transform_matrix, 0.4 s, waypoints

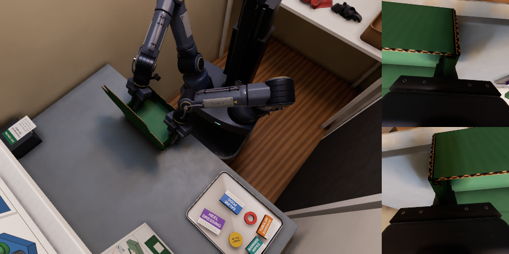R 421 -269 27, 50 -9 -86, 19 98 1, 9. L 460 -32 22, 48 -8 -88, 18 98 0, 9. Base. Camera 710 237 947, -34 -23 -91, -56 83 0
right matrix: -0.844 0.186 0.503 0.421 0.163 0.983 -0.089 -0.269 -0.511 0.007 -0.860 0.027; gripper: 0.009
left matrix: -0.862 0.176 0.475 0.460 0.154 0.984 -0.084 -0.032 -0.483 0.001 -0.876 0.022; gripper: 0.009
base: 0.000 0.000 0.000

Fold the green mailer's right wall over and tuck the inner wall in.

right matrix: -0.843 0.202 0.498 0.420 0.181 0.979 -0.091 -0.268 -0.506 0.013 -0.863 0.012; gripper: 0.008
left matrix: -0.851 0.184 0.492 0.460 0.162 0.983 -0.089 -0.031 -0.500 0.004 -0.866 0.016; gripper: 0.005
